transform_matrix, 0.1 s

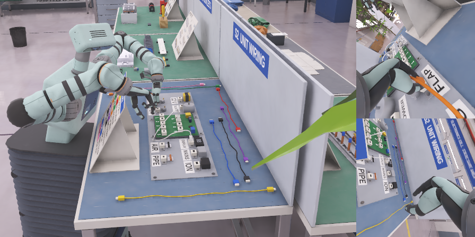R 485 -345 1074, 32 -13 -94, 68 72 13, 17, tips 13 19 104, 12 60 105, 6 36 62. L 369 278 841, 0 0 -100, -25 97 0, 5, tips 13 -27 104, 13 -51 106, 6 -38 55. Base. Camera 821 -1627 1660, -16 89 -42, 99 17 -2
right matrix: -0.657 0.681 0.324 0.485 0.682 0.720 -0.131 -0.345 -0.322 0.135 -0.937 1.074; gripper: 0.017; thumb: 0.013 0.019 0.104; index: 0.012 0.060 0.105; middle: 0.006 0.036 0.062
left matrix: -0.967 -0.255 -0.001 0.369 -0.255 0.967 0.003 0.278 0.000 0.003 -1.000 0.841; gripper: 0.005; thumb: 0.013 -0.027 0.104; index: 0.013 -0.051 0.106; middle: 0.006 -0.038 0.055
base: 0.000 0.000 0.000

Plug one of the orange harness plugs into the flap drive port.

right matrix: -0.657 0.681 0.324 0.485 0.682 0.720 -0.130 -0.345 -0.322 0.136 -0.937 1.074; index: 0.012 0.059 0.105; middle: 0.005 0.036 0.062
left matrix: -0.967 -0.255 0.000 0.370 -0.255 0.967 0.003 0.279 -0.001 0.003 -1.000 0.845; gripper: 0.000; thumb: 0.013 -0.033 0.102; index: 0.014 -0.044 0.104; middle: 0.006 -0.038 0.056
